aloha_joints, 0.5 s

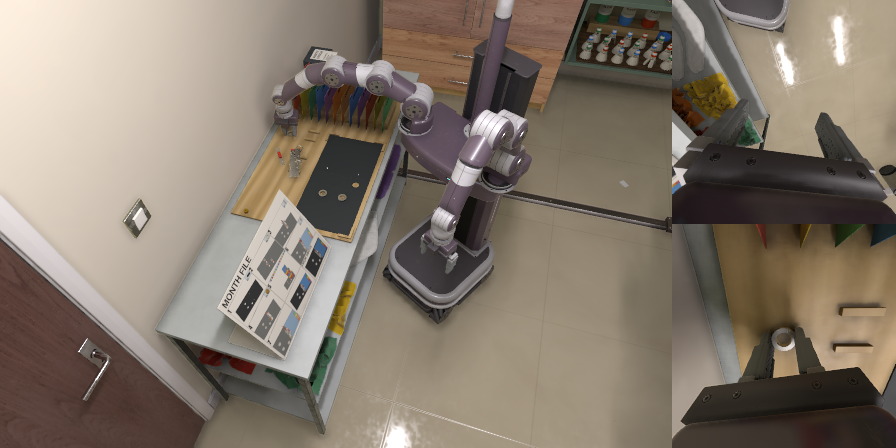R joints 58 59 18 53 -9 50 -92, 322 -655 25, -9 -7 -99, -63 77 0, 31. L joints 7 18 24 108 0 30 -7, 403 228 114, 0 0 -100, 0 100 0, 94. Torso joints 685. Base. Camera 1134 680 1482, -35 -47 -81, -74 67 -6
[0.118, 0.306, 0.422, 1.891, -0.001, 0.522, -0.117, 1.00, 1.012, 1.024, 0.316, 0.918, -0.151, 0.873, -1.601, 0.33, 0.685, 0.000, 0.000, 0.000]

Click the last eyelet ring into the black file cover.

[0.119, 0.306, 0.423, 1.892, -0.001, 0.522, -0.118, 1.00, 1.009, 0.977, 0.327, 0.953, -0.152, 0.871, -1.597, 0.00, 0.685, 0.000, 0.000, 0.000]
